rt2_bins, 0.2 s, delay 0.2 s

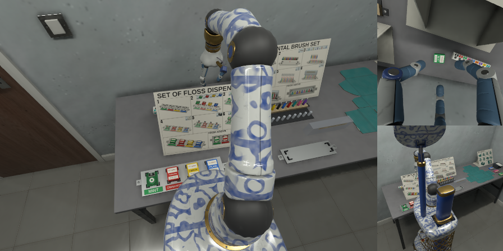R 627 -64 214, 0 0 -100, 25 97 0, 67, tips 0 -42 147, 36 21 147, -36 21 147. Base. Head -10 57. Camera 9 139 798, 54 -10 -83, -17 -98 0

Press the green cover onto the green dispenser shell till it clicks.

0 137 130 91 128 128 152 135 128 128 128 128 128 128 128 128 128 128 128 128 128 128
